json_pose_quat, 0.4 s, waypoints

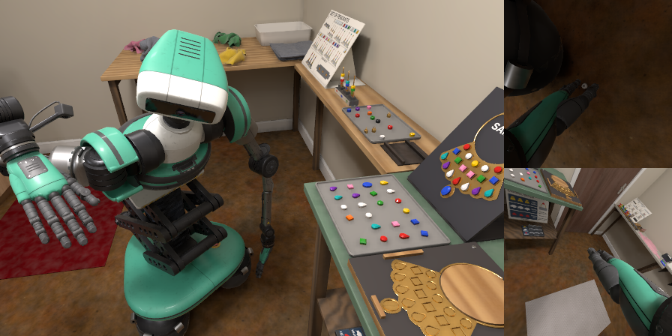R 342 -377 921, 0 1 -100, 100 0 0, 30, tips 55 104 74, 27 143 97, 5 153 102, -18 145 97, -40 123 85. L 252 357 73, 54 36 -76, 52 57 64, 48, tips 68 -88 86, 35 -146 93, 5 -157 97, -23 -148 93, -49 -124 82. Base. Camera 942 -469 1334, -59 59 -55, 73 69 -4
{"right": {"position": [0.342, -0.377, 0.921], "rotation": [0.004, -0.707, -0.707, -0.002], "gripper": 0.030, "thumb": [0.055, 0.104, 0.074], "index": [0.027, 0.143, 0.097], "middle": [0.005, 0.153, 0.102], "ring": [-0.018, 0.145, 0.097], "little": [-0.040, 0.123, 0.085]}, "left": {"position": [0.252, 0.357, 0.073], "rotation": [0.192, 0.366, 0.864, 0.287], "gripper": 0.048, "thumb": [0.068, -0.088, 0.086], "index": [0.035, -0.146, 0.093], "middle": [0.005, -0.157, 0.097], "ring": [-0.023, -0.148, 0.093], "little": [-0.049, -0.124, 0.082]}, "base": [0.000, 0.000, 0.000]}

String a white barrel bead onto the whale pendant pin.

{"right": {"gripper": 0.029, "middle": [0.005, 0.153, 0.101], "ring": [-0.018, 0.144, 0.098]}, "left": {"position": [0.212, 0.373, 0.078], "rotation": [0.195, 0.170, 0.903, 0.343], "gripper": 0.049, "thumb": [0.069, -0.088, 0.086], "index": [0.034, -0.146, 0.093], "ring": [-0.023, -0.148, 0.094], "little": [-0.048, -0.124, 0.082]}}
